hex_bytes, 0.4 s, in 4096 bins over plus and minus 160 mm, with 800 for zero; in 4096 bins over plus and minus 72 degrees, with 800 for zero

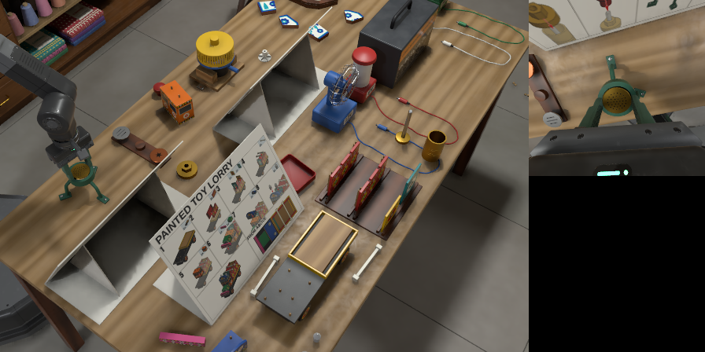R -503 1285 972, 0 100 0, -68 0 -73, 52. Base. Camera 1379, 0 80 59, 100 0 0

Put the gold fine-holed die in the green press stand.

8008008008008008006DD800800800
